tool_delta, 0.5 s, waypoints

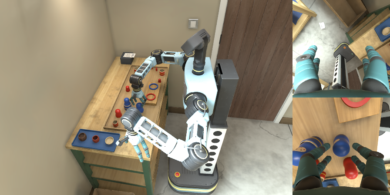R -131 1043 1064, 0 100 0, 92 0 -40, 52, tips 19 -34 131, 19 34 131, -19 35 131, -19 -35 131. L -106 829 539, 0 100 0, -59 0 81, 112, tips 19 66 131, 19 -66 131, -19 -66 131, -19 66 131. Base. Camera 1139, -5 68 73, 100 7 0

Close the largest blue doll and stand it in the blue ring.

R500500528500500500481t500511500i500491500m500491500r500509500 L500501500500500500500 B500500500
